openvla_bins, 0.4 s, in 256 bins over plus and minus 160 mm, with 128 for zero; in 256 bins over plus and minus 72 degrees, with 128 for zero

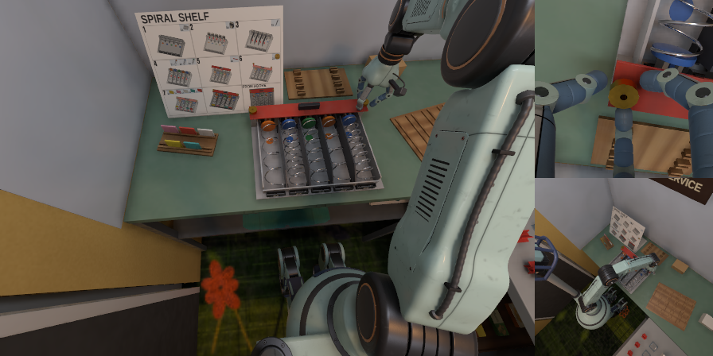R 320 -251 689, 0 43 90, -98 -19 9, 35, tips 0 -26 147, 22 13 147, -22 12 147. Base. Camera 602, 0 -43 -90

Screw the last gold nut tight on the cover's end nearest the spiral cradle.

128 128 128 128 89 47 61 128 128 128 128 128 128 128 128 128 128 128 128
